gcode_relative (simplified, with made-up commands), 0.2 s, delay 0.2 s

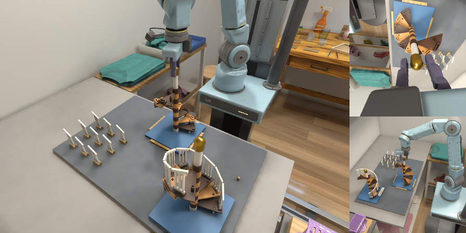R 458 -48 286, -1 -1 -100, 94 34 -1, 32. Base. Camera 939 286 566, -63 -45 -64, -57 82 -1

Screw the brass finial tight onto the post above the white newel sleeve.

G91 G1 X2.7 Y0.7 Z0.0 A0.1 B-0.5 C0.2 S32.4
